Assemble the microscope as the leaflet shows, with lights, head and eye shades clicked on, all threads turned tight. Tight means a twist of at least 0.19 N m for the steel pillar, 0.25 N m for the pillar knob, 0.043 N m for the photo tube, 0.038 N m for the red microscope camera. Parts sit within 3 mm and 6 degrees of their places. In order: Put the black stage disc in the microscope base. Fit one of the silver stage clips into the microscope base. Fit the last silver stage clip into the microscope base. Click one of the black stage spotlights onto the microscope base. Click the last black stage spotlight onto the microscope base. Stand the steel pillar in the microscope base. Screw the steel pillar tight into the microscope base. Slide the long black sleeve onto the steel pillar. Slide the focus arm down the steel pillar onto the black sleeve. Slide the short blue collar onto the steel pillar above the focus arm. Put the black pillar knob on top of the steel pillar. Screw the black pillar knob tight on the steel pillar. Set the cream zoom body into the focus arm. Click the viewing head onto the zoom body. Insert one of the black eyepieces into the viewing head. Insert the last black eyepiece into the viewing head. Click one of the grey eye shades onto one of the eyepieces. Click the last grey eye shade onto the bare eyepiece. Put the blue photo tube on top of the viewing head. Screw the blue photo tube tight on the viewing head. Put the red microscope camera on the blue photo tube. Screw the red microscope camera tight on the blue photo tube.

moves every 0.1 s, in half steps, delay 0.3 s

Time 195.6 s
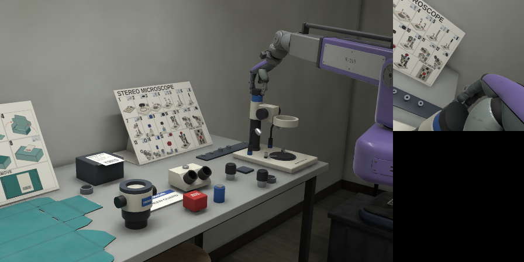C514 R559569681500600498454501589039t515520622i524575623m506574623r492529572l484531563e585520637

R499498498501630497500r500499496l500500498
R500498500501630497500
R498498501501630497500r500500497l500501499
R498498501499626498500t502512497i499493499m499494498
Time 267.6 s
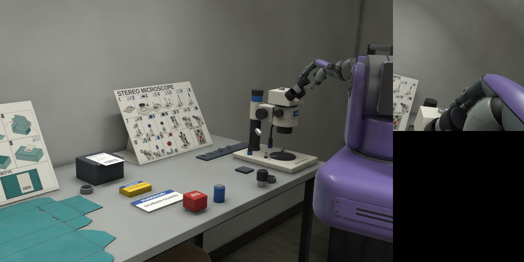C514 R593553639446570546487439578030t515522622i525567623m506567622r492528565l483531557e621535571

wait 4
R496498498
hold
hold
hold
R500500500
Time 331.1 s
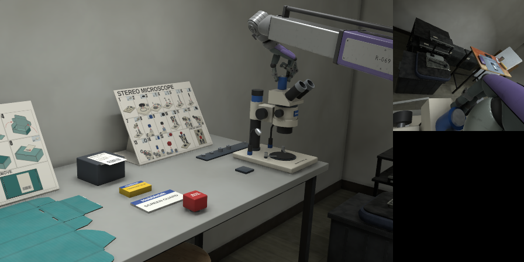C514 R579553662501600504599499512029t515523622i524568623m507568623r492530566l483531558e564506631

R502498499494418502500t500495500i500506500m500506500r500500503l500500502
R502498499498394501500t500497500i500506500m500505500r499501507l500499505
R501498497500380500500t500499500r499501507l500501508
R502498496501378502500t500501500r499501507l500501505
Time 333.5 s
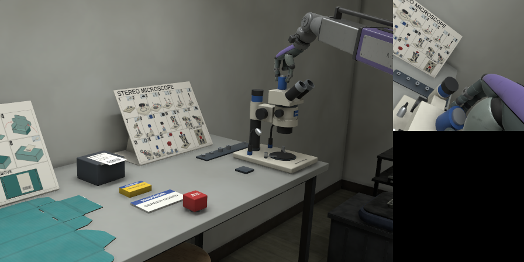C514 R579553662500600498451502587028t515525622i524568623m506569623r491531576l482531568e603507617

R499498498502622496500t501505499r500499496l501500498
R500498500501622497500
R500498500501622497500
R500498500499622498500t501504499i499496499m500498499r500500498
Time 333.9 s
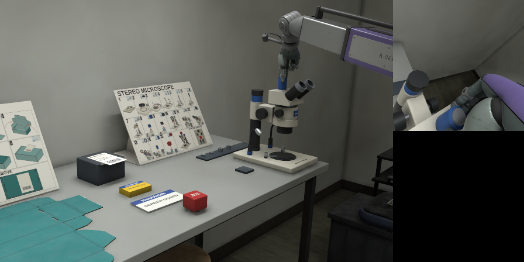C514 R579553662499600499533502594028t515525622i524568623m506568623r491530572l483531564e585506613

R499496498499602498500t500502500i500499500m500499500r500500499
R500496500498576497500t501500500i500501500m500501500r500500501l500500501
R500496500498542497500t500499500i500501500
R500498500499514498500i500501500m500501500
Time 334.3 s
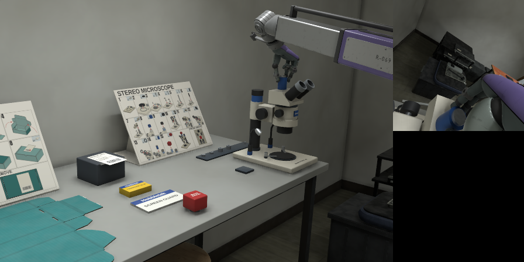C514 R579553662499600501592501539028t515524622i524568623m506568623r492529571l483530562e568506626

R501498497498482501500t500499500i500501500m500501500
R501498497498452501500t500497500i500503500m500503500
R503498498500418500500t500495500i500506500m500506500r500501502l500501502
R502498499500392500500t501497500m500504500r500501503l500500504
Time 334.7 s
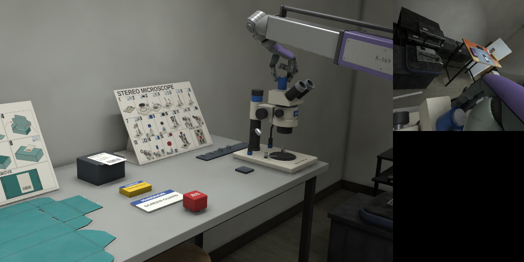C514 R579553662500600501600500505031t514523622i524569623m506570623r492529572l483530563e563506635

R502496496500380500500t501499500r500501503l500500504
R502496496501378502500r500501503l500500504
R503498498501376502500r500501503
R502498499502378503500l500501502
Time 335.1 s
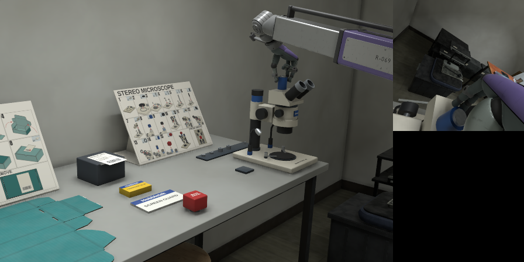C514 R578553662500600499585501553040t515519622i524575623m506575623r492530574l482531565e569506623

R502498499502376503500
R502498499502378503500l500502502
R502496499502378503500l500501502
R503496501502376503500
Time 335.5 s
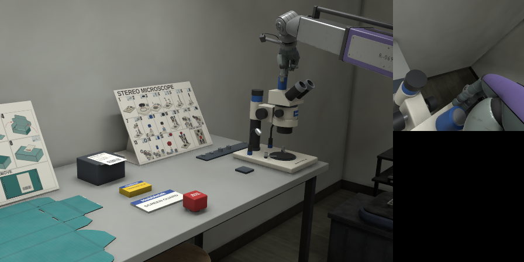C514 R578553662501600498517502599040t515520622i524576623m506575623r492531578l482531569e588507612

R503496501499376503500
R501498502499378503500t500502500i500494500m500498500
R500498500498400504500t500505500i500491500m500495500
R502498499498426504500t500505500i500490500m500495500
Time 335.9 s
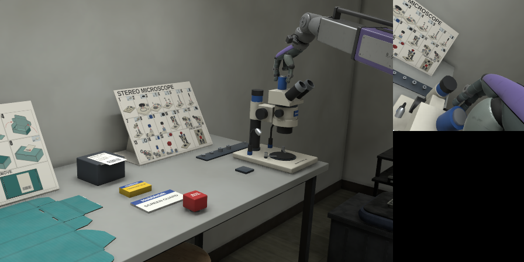C514 R579553662502600500438501579040t515520622i524576623m506575623r492531578l482532570e605507619

R501498497498458501500t500505500i500491499m500495500
Rt500504500i499496499m500495500
Rt500499500m500494500
R502498499498500501500t500503499i499495499m500499499
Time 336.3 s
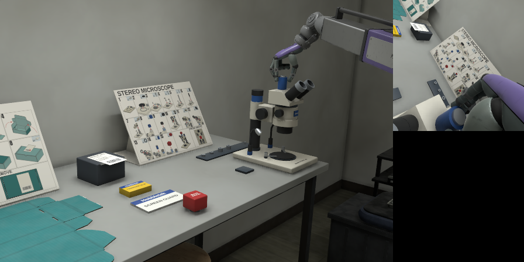C514 R579553662501600500402501521031t515524622i524569624m506571623r492531578l482532570e612506635

Rt501507498i499493499m500498498r500499496l501500497
R503498498500512500500l501499496
R503498498500536500500r500499496
R502498499500566500500t500505499r500499496l501499496
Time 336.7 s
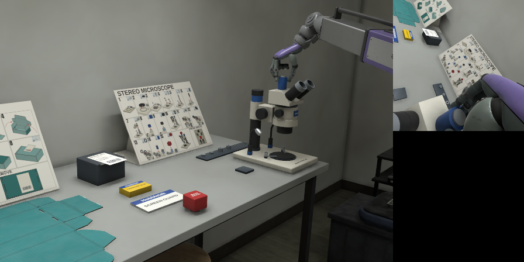C514 R578553662501600500401501513029t515524622i524567623m506568624r492531578l482532570e612506638

R502498499500596500500r500499496
R501498497500614500500r500499496
R501498497502622499500
R501498497502622499500
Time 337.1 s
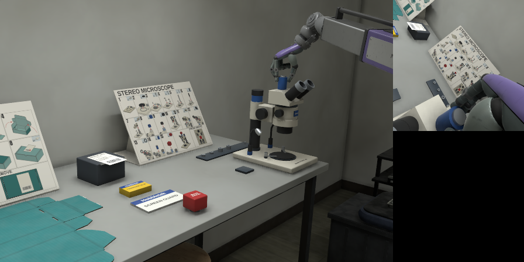C514 R578553662501600499406501535028t515525622i524568623m507569622r492530574l483531566e612506632

R501498497503622498500t501505499r500500497l501501499
R502498499503622498500
R502498499503624498500
R501498497502622499500
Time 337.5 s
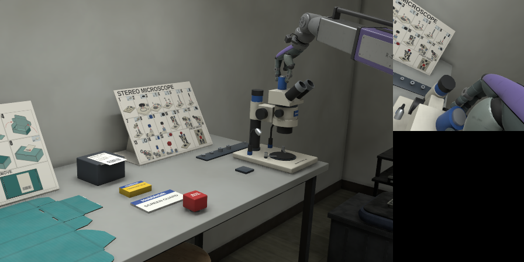C514 R579553662500600498460502592028t514525622i524567623m507569622r492529571l483531563e601507616

R501498497501624497500
R499498498501624497500
R500498500499624498500
R500498500499612498500t500503500i500497500m500499500r500500499
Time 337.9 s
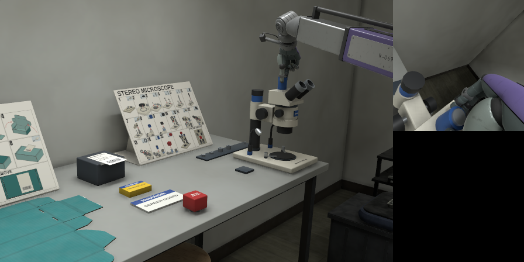C514 R579553662498600500542501591028t515525622i524567623m507568622r492529569l483531562e583507613

R500498500498588497500t501500500i500501500m500501500r500500501
R501498497498558497500t501500500r499500500
R501498497499530498500t501499500i500501500m500501500r500500499
R502498499498498501500i500501500m500501500r500500499
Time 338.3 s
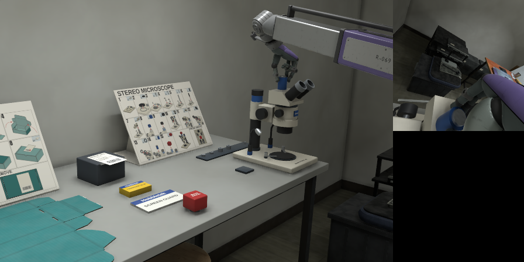C514 R579553662498600501595501531028t514524622i524567623m506568622r492529569l483531562e567506628

R502498499498468501500t500498500i500502500m500501500
R502498499500434500500t500495500i500505499m500505500r499500500l500500501
R501498497500404500500i500508499r500501503l499500502
R501496497500384500500t500498500i499505499r500500504l499501504
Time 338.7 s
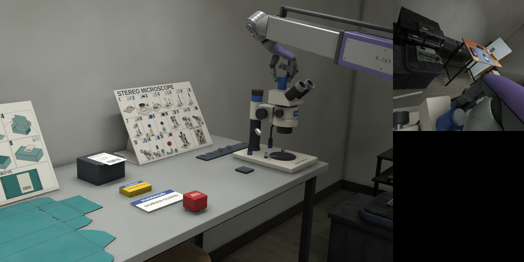C514 R579553662500600500600500507031t515523622i524569624m507570623r492530570l483531562e564506634

R502496496502378499500r500500505
R502498496503378501500t500501500r499501505l500501505
R502498496501376502500i500499500l500500505
R502498499501376502500l500500504
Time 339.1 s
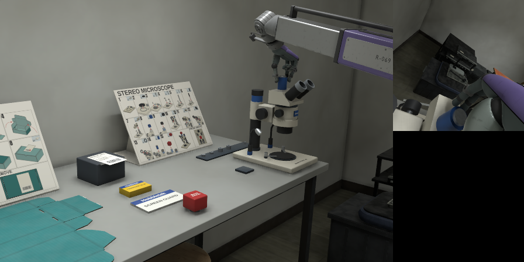C514 R578553662500600499579501561041t515519622i524576623m507575623r492530573l482531564e571506621

R502498499502376503500
R503498501501378504500
R503496501501378504500
R501496502501378504500
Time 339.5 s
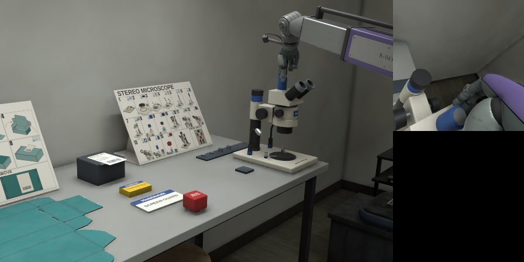C514 R578553662501600498506502600040t515520622i524575623m507575623r491531578l482532569e590507612

R502496499499376503500
R500496500499388503500t500504500i500498500m500497500
R500498500499412503500t500506500i500496500m500496500
Rm500496500
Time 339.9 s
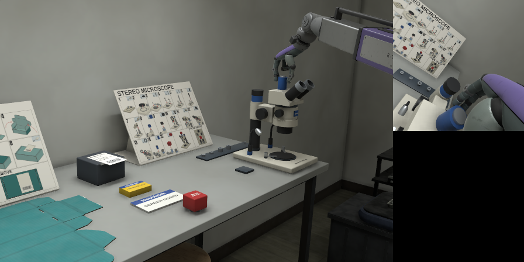C514 R579553662502600499430501572040t515520622i524575623m507575623r491531578l482532570e607507621

R502498499497508502500t500505500i500497500m500496500
R501498497498558501500t500500499i500497500m500496500
R501498497498594501500i500497500m500496500
R501498497500614500500t500503499i500501500m499500500
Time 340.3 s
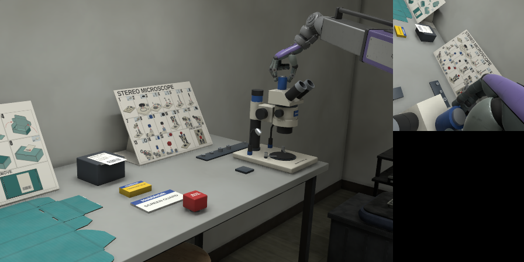C514 R579553662501600501402501519032t515524622i524571623m506571623r491531578l482532570e612506636

R501498497502622499500t501507499i500499500m500498499r500499497l501500499
R501498497502624499500r500499496l501499497
R499498498502622499500r500499496l501499496
R497498499502622499500i499497499r500499496l501499496
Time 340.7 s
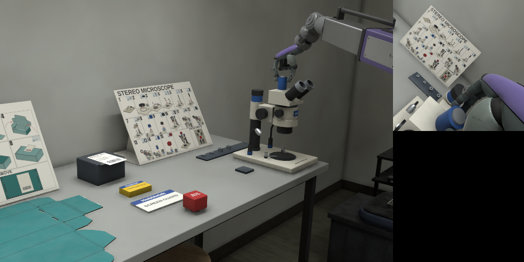C514 R579553662500600498426501568030t515524622i524570623m506569623r491531578l482532570e608507623

R497498499503624498500r500499496l501500497
R498498501502624496500r500499496l501500498
R498498501501622497500
R500498500501624497500
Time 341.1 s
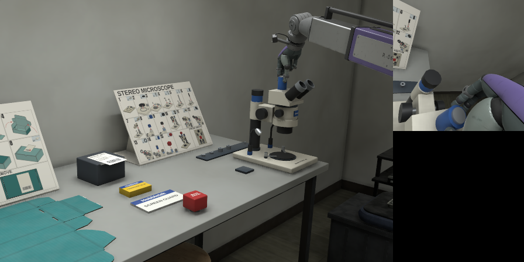C514 R579553662499600498501502600028t515526622i524570623m507569623r491530574l482531565e593507612

R500498500501624497500i500499500r500500497l501500500
R500498500501612497500t500503500m500499500r500500499
R501498502499588498500t499500500i500499500m499500500r500500501l500500501
R501498502498558497500t500499500i500501500m500501500r500500501l500500501
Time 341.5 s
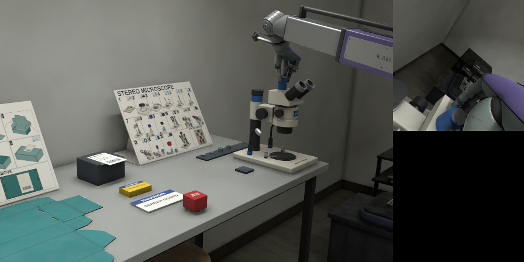C514 R579553662498600500575501566028t515526622i523570622m507569623r492529571l483531563e573507619

R501498502497530499500
R502498499499498498500t501499500i500502500m501501500
R503496498500468500500t501499500i500502500m500501500
R501498497500434500500t501497500i500503500m500503500
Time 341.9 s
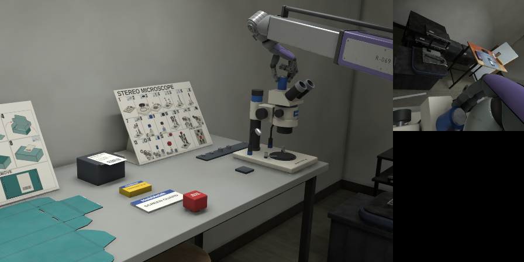C514 R579553662499600501600500509030t513524622i524570623m506570623r492529572l483531563e564506634

R502498499500404500500i500501500
R501498497500384500500t500497500m500503500r500500501l500501502
R502496496500378500500i500501500r500501503
R502496496501376502500l500500504
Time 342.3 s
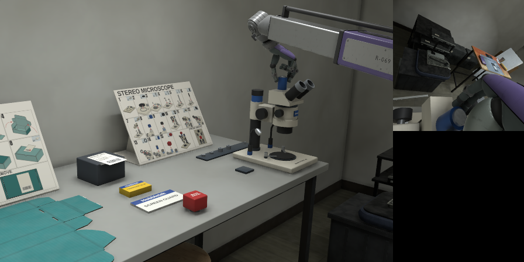C514 R578553662499600500596501526034t514523622i524573623m507572623r492529572l483530563e565506630

R503498498501378502500t501500500r500501503l500500504
R502498499502378503500r500501503l500500504
R502498499502376503500
R502496499502378503500i500501500l500501502
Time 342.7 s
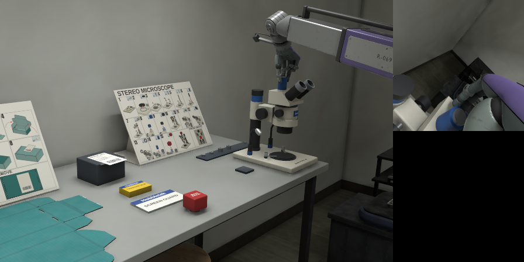C514 R578553662500600498547501588039t514520622i524574623m507575623r492530575l482531566e580507614

R503496501502378503500
R503498501499378503500l500501501
R503498501499376503500l500501501
R500498500499388503500t500504500i500498500m500497500
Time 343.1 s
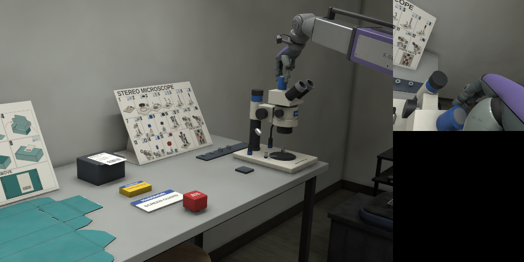C514 R579554662501600499465502594039t515520622i524575623m507575623r492531578l482531569e600507614

R500496500498412504500t500505500i500497500m500495500
R499498498498442504500t500505500m500495500
R502498499497472502500t500504500i500497500m500495500
R502498499498492501500t500499500m500495500
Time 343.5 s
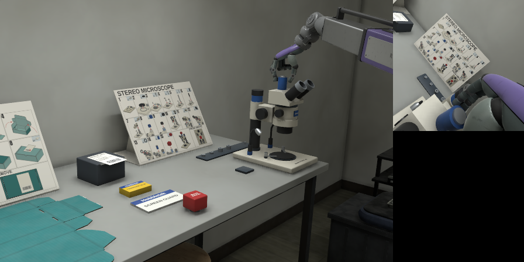C514 R579553662502600501408501538038t515521622i524575623m507574623r492531578l482532570e611507630

Ri500498501m499500500
Ri500497501
R501500497500504500500i500496500m500500499
R501500497500522500500i500493500
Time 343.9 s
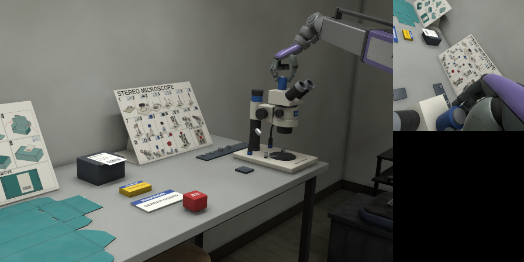C514 R579553662500600500401500513030t516525622i524571623m507569623r492531578l482532570e612507638

R501498497500548500500t500505499m500497499r500500499l501500500
R502498499500582500500t500507499i499494499r500499496l501499497
R502498499500606500500m500497500l501499496
R502498499502620499500r500499496l501499496
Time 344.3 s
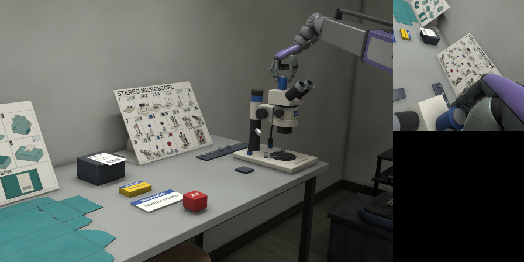C514 R578553662500600500402500519030t515523622i524568623m506569623r492531578l482532570e612507636

R502498499502622499500t500505499r500499496l501500497
R501498497502624499500m500497499r500499496l501500497
R501498497502622499500r500499496
R501498497502622496500
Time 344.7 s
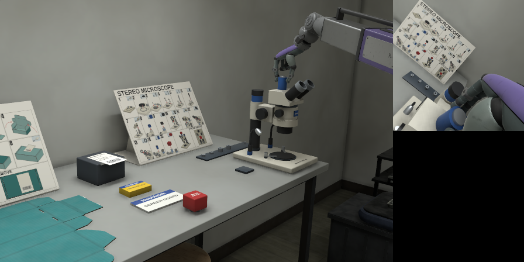C514 R579553662500600498434501575028t515525622i524568623m506568623r492530574l482531566e607507621

R502498499501622497500
R502498499501624497500
R502498499501624497500
R501498497501624497500
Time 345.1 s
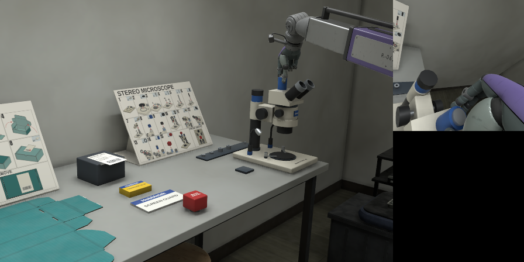C514 R579553662499600499511501599028t515525622i524568623m506568623r492529571l483531563e590507612

R499498498501620497500t500504499i500496499m500498499
R500498500498600497500t500501500i500499500m500499500
R500498500498576497500t501500500i500501500m500501500r500500501
R502498499497542499500t501499500r500500501
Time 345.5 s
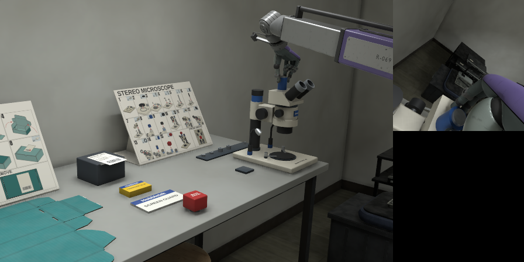C514 R579553662498600500582501557028t515525622i524567623m506568623r492529570l483531563e571507621

Ri500501500m500501500r500500499
R501498497497482499500t500499500i500501500m500501500r500500499
R501498497500452500500t500497500i500503500m500503500
R501498497500418500500t500495500i499507500m500505500r500501502l500500502
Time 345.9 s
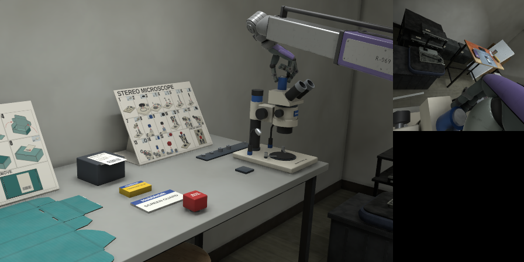C514 R579554662500600501600500506030t515524622i524569623m506569623r492529571l483531563e564507634

R503496498500394500500t500497500r499501503
R503496498500380500500i500503500l500500502
R503498498501376502500r499501503l500500502
R501498497502376503500r500501503l500501502
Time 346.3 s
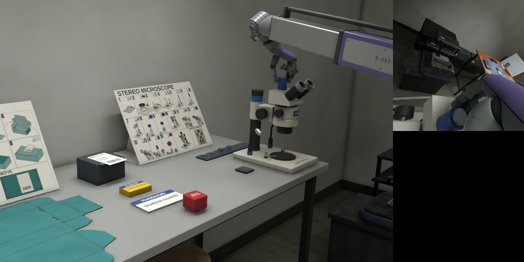C514 R578554662499600499594501535036t515521622i524572623m506573623r492529571l483531563e566507628

R501498497502376503500r500501503l500501502
R503498498504376502500t500501500l500501502
R504498499502376503500l500501504
R503496501502376503500r500500501
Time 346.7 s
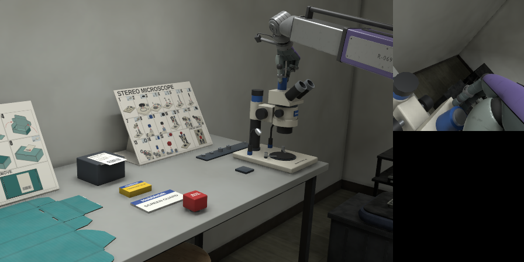C514 R578554662500600498538502593041t515519622i524576623m506575623r491531576l482531566e583507614

R501496502499378503500
R500496500499378503500
R500498500499380503500t500502500i500493500m500498500
R502498499501400504500t500506500i500490500m500495500
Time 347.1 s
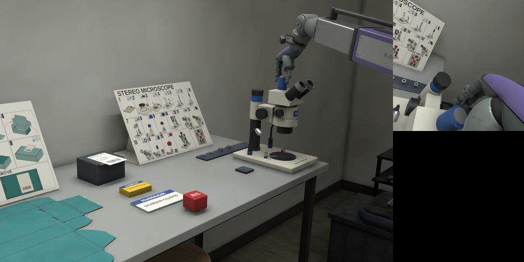C514 R579554662501600499455501589040t515520622i524576623m506575623r491531578l482532569e602507616

R502498499498428504500i500490500m500495500
R502498499497482502500t500505500i500492499m500495500
R502498499498532501500t500500499i499496500m500495500
R501498497500578500500m500495500
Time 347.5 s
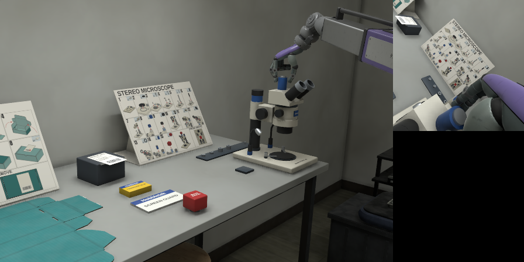C514 R579554662501600501405501531033t515522622i524570624m506573623r491531579l482532570e611507632

R501498497500606500500t500504499i499494499m500499499r500500499
R502498496500620500500t501508499i499493499m500498499r500499497l500500498
R502498496502624499500r500499496l501499496
R501498497502624499500t501506499m500497499r500499496
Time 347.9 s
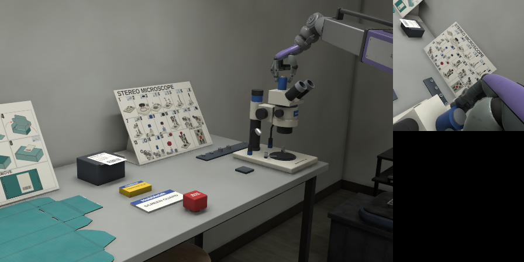C514 R578554662501600500409501542029t515524622i524568624m506568623r491531579l482532570e611507630

R501498497502624499500r500499496l501499496
R502498499502622499500r500499496
R502498499503622498500r500499496l501500498
R499498498501624497500
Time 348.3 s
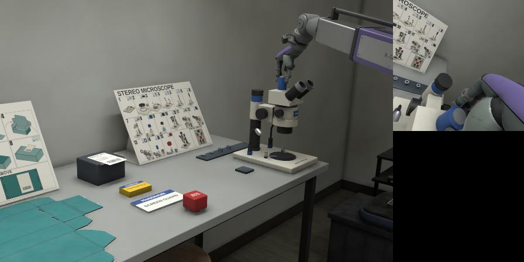C514 R579554662500600498470502595027t515525622i524568624m506569623r492530575l483531566e599507614

R499498498501624497500
R500498500501626497500r500500497
R501498497501620497500t501505499i499495499m500498499r500500498
R499498498499600498500t500502500i500499500m500499500r500500499
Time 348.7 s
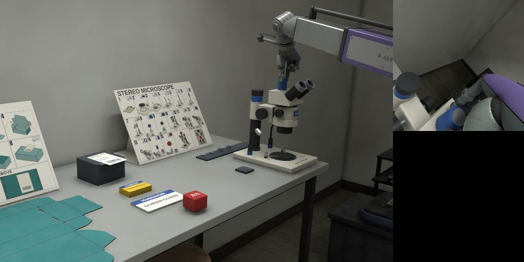C514 R579554662498600499551501586027t515525622i524567623m506568623r492529572l483531563e580507614

R500498500498574497500t501500500i500501500m500501500r500500501
R500498500497542499500t500499500
R502498499497516499500i500501500m500501500
R501498497497482499500t500499500i500501500m500501500
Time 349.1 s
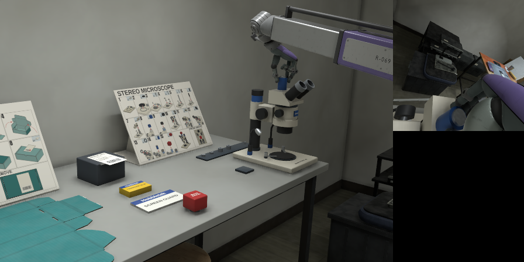C514 R579554662499600501597501524028t514524622i524567624m506568623r492529571l483531563e566507629

R501498497500452500500t500497500i500503500m500503500
R501498497500418500500t501494500i499507500m500506500r500500501l500500502
R503496498500394500500t501496500r500501503l500500504
R503496498500380500500t500499500m500502500l500500504
